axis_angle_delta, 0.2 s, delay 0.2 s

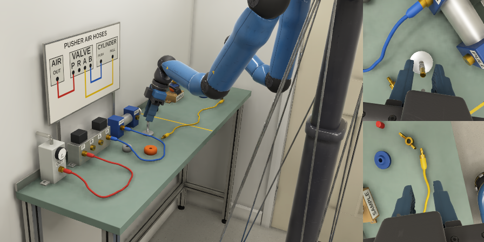R 392 -480 124, 18 -30 -94, -97 11 -22, 30. L 554 -28 78, 23 20 -95, 67 -75 0, 30. Base. Camera -187 1403 775, 35 -84 -40, -91 -41 6

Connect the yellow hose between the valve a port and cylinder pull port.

right position: 0.0 0.0 0.3
left position: -1.8 -1.4 4.8; rotation: -0.22 -0.12 0.97 1.5
base: 0.0 0.0 0.0
